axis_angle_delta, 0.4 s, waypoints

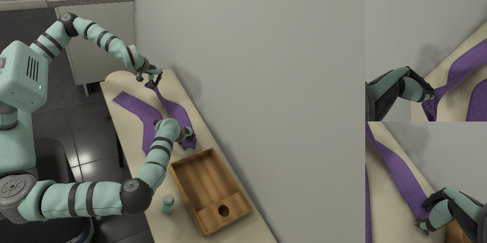R 701 -105 834, 8 2 -100, 98 20 8, 28, tips 13 19 104, 18 60 106, 3 60 105. L 664 168 926, 8 1 -100, -99 -13 -8, 0, tips 13 -30 106, 18 -40 105, 7 -41 106. Base. Camera 352 -586 1690, 35 52 -78, 91 -40 14

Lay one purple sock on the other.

right position: 0.0 0.0 -0.2; rotation: -0.34 -0.71 0.62 0.4; gripper: 2.1; thumb: 0.0 0.5 0.0; index: 0.0 -0.7 0.0; middle: 0.0 -0.6 0.0
left position: 0.0 0.0 0.0; rotation: -0.88 0.41 0.23 0.1; gripper: 0.1; thumb: 0.2 -2.7 -1.2; index: -0.2 1.3 -0.7; middle: -0.3 0.9 -0.5
base: 0.0 0.0 0.0
